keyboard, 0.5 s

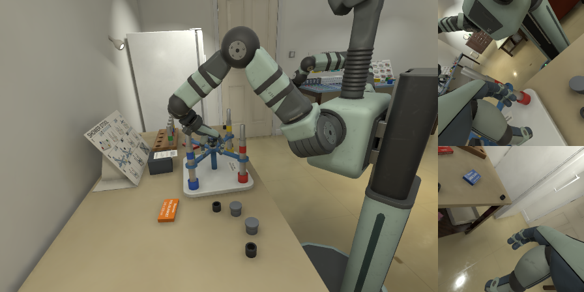R 346 298 1195, 1 100 -1, -48 1 88, 64, tips 12 0 105, 20 77 105, 5 77 106, -9 34 55. L -41 326 696, 1 100 1, -94 1 -35, 46, tips 12 -10 104, 20 -68 105, 5 -69 105, -8 -34 56. Base. Camera 521, -2 40 92, 100 5 0

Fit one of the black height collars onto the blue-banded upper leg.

L> d1 f93 s61 k1 q14
